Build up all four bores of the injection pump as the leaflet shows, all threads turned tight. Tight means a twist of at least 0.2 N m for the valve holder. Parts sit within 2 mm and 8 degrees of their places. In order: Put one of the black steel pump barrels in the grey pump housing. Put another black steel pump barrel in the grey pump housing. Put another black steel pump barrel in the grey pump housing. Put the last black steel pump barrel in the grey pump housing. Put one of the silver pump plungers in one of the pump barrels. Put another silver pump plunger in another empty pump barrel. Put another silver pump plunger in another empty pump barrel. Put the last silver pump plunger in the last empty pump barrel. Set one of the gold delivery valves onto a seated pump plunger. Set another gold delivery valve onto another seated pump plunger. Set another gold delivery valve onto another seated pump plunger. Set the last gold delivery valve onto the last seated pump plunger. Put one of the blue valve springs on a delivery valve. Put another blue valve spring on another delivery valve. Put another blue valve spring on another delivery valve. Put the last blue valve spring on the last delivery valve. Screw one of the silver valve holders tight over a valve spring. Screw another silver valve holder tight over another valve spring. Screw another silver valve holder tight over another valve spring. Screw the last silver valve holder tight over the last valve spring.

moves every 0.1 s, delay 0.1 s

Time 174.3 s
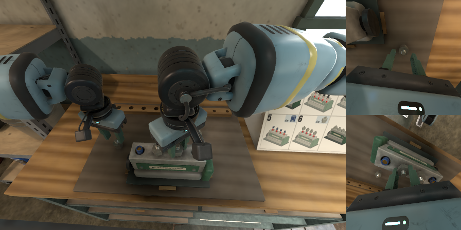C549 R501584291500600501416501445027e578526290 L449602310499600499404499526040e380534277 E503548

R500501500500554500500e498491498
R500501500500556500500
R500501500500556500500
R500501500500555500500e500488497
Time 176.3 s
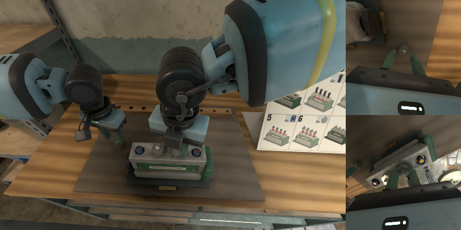C549 R501584291500600501592500460027e572502282 L449602310499600499404499526040e380534277 E503548

R500502500499556499500
R500502500499554499500
R500502500500546500500
R500502500500534500511
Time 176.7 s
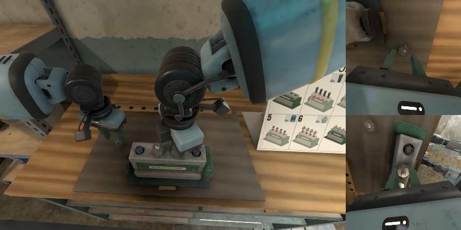C549 R501584291500600501534501406027e569495278 L449602310499600499404499526040e380534277 E503548

R500502500500519500500
hold
hold
R500499500
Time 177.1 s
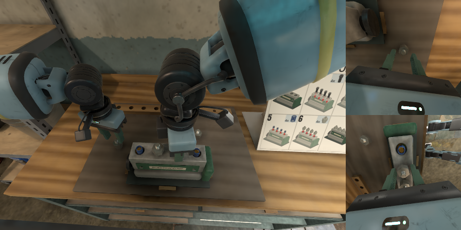C549 R501585291500600501511501401038e567492276 L449602310499600499404499526040e380534277 E503548

hold
hold
hold
R500500500500477500500e503506504
R500500500500453500500
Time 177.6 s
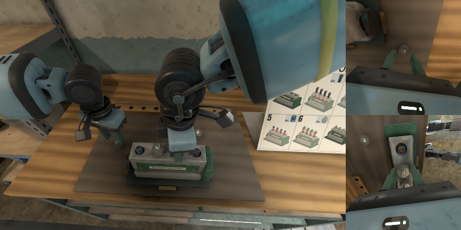C549 R501584291500600501515501401038e567493276 L449602310499600499404499526040e380534277 E503548

R500500500500445500500
R500500500500445500500
R500500500500444500500e508516509
R500500500500444500500
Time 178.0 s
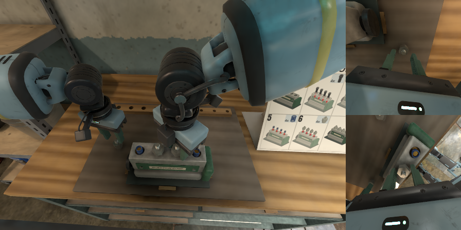C549 R501584291500600501582500443038e572500281 L449602310499600499404499526040e380534277 E503548

R500500500500444500500
R500500500500444500500e506516507
R500500500500444500500
R500500500500444500500e505513505
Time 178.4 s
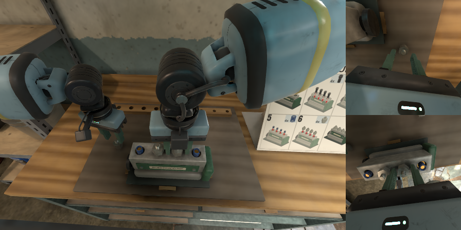C549 R501584291501600501597499524038e574508284 L449602310499600499404499526040e380534277 E503548

R500500500500445501500
R500500500500445501500e504511504
R500500500500444500500
R499500500500444500500
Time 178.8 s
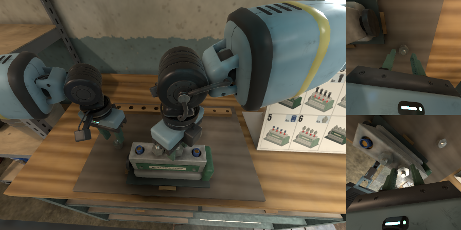C549 R501584291500600501557499582038e576511286 L449601310499600499404499526040e380534277 E503548

R500501500500444500500
R500500500500444500500e502510503
R500500500500445500500
R500500500500444500500
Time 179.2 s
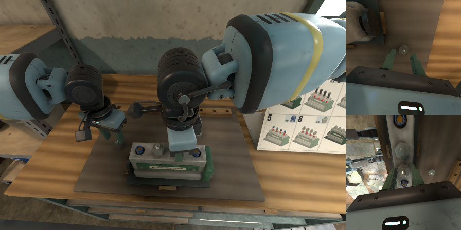C549 R501584291501600501477500597038e577517287 L449602310499600499404499526040e380534277 E503548

R500500500500444500500e503508502
R500500500500444500500
R500500500500445500500
R500500500500445500500e501508502
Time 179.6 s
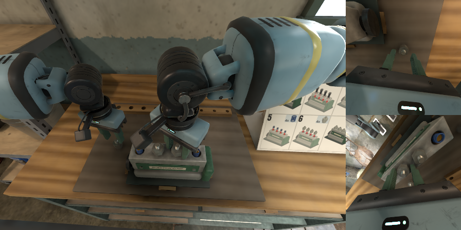C549 R501584291501600501412500548038e577521289 L449601309499600499404499526040e380534277 E503548

R500500500500444500500
R500500500500445500500
R500501500500452500500
R500500500500462500500e499504501
